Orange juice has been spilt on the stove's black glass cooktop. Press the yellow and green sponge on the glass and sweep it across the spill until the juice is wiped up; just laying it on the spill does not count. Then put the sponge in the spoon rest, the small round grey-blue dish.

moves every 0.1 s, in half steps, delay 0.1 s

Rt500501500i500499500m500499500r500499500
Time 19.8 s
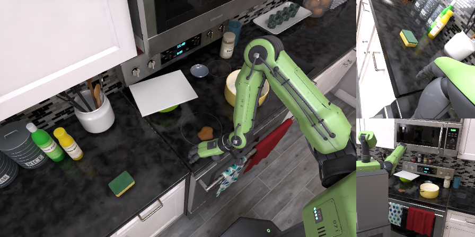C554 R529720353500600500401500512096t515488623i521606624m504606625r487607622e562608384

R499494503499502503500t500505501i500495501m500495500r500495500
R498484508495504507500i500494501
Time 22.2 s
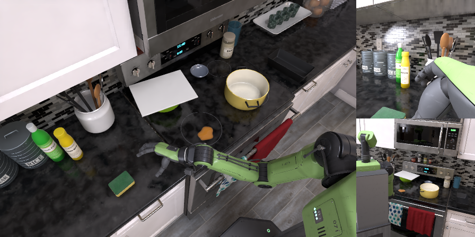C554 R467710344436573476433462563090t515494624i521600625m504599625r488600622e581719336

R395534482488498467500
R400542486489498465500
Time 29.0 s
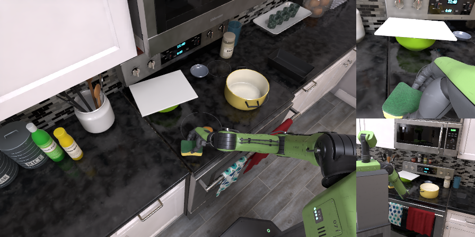C554 R520729380455589492489503599046t516514625i521575626m504574626r487570622e614710370

R552528539501520497500
R532540532
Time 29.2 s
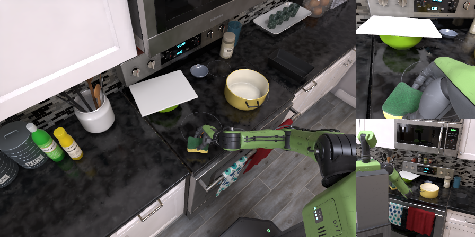C554 R526732384455589496497503600046t516514625i521575626m504574626r487570622e619707374

R519548526501500497500
R513544527501502497500
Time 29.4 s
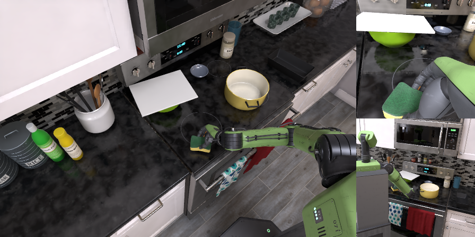C554 R528737387455589496498503600046t516514625i521575626m504574626r487570622e623705375

R513532532500508500500
R516518537500516500500
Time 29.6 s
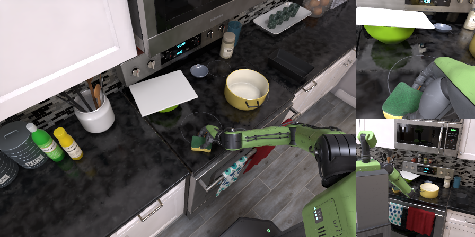C554 R529740390455589497500503600046t516513625i521575626m504574626r487570622e624704376

R519508542500524500500m500499500
R521504548499532498500
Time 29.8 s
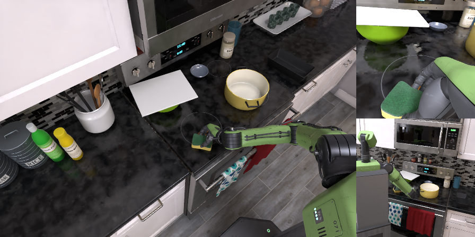C554 R531741393455589501508503600046t517513625i521575626m504573625r487569622e624703377

R523504552501536497500
R517502538502526499500
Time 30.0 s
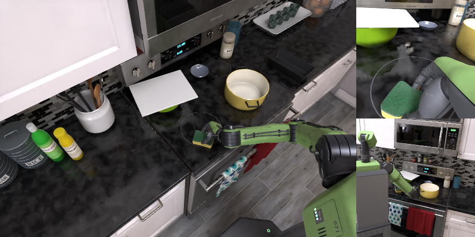C554 R533741398456589506520503598046t517513625i521575626m504573625r487569622e623703378

R509502520
hold
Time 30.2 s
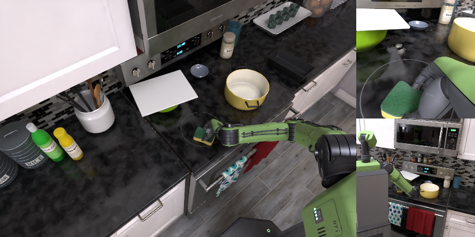C554 R534741401456589508524503597046t517513625i521575626m504573625r487569622e623702379

hold
R510502522499516498500
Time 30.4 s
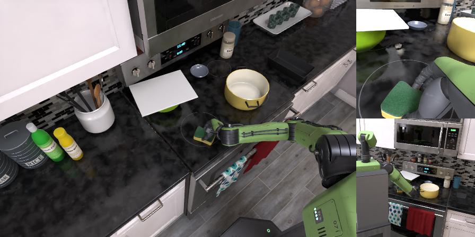C554 R534741401456589508524503597046t517513625i521575626m504573625r487569622e623702379

R517504538499532498500
R521502545499540498500
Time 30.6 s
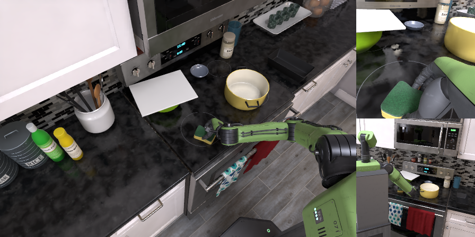C554 R535741404457589513534503594046t517513625i521575626m504573625r487569622e621702379

R520502544500540500500
R520502544500542500500
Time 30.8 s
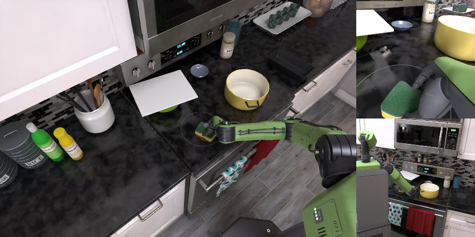C554 R537741408459589518547503588047t517513625i521575626m504573625r487569622e619702379

R520502539501540497500
R517502534501538497500
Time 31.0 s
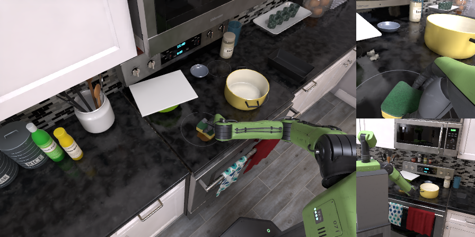C554 R539741412462589524559503581047t517513625i521575626m504573625r487569622e616703379

R517502530500534500500
R518502520500530500500
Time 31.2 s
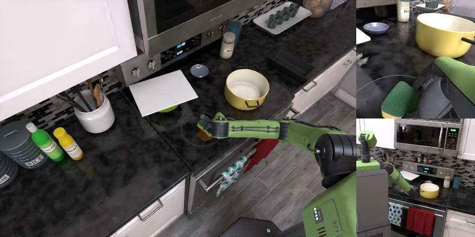C554 R541741415465589528568503573046t516513625i521575626m504573625r487569622e613703379

R518502511501522497500
R516502500
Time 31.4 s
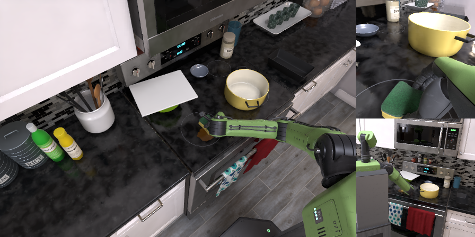C554 R542741416468589531574503567046t516513625i521575626m504573626r487569622e612703379

R513502490500500500500
R509502483500490500500
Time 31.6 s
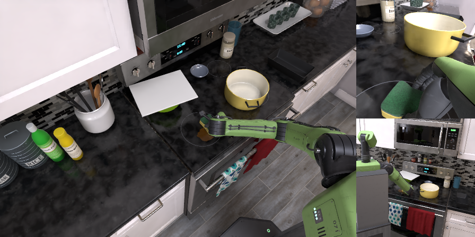C554 R543741416468589532574503567047t517513625i521575626m504574626r487569622e613703379

R502502480499480498500
R496504477499472498500t498507499
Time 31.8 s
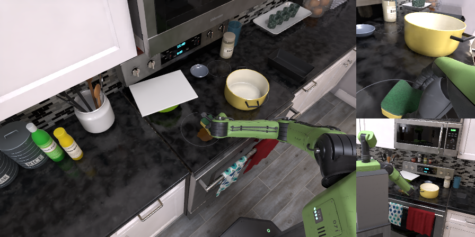C554 R544741414466589530570503571047t517513625i521575626m504574626r487569622e615703379

R490502474500466500500
R487502468500462500500
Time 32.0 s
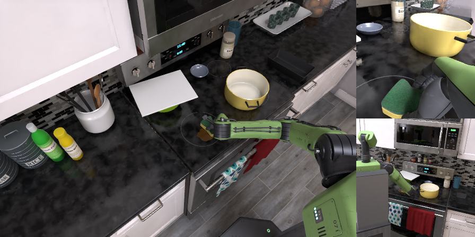C554 R543741411463589526562503578046t517514625i521576626m504575626r487570622e618702379

R485502465500460500500
R483504462499460498500
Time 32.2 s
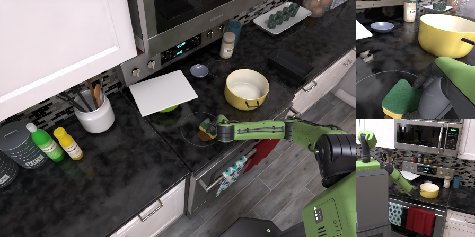C554 R541741408460589521551503586046t517515625i521576626m504575626r487570622e621701380

R480504461499460498500
R478502457498460501500
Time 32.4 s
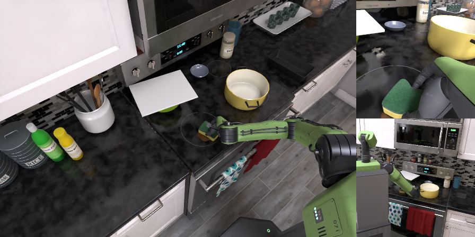C554 R539741404458590515538502592046t517515625i521576626m504575626r487570622e623701380

R479502455498460501500
R479502455500460500500
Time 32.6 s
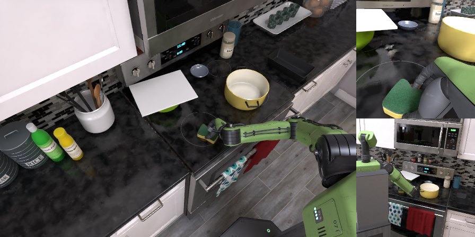C554 R537741400456590509525503597046t517515625i521576626m504575626r487570622e625701380

R479504455500462500500
R480502456498468501500
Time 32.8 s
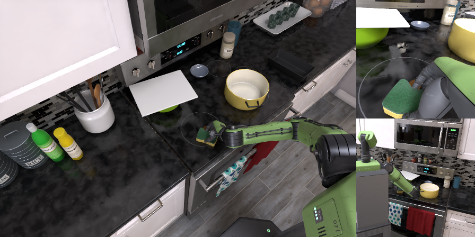C554 R535741395456590503512502599046t517515625i521576626m504575626r487570622e627701379

R482504460498474501500
R484502468500478500500
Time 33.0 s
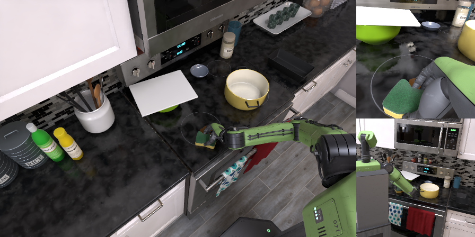C554 R533741391455590499503503600046t517515625i521576626m504575626r487570622e628702378

R488502475500484500500
R493502483
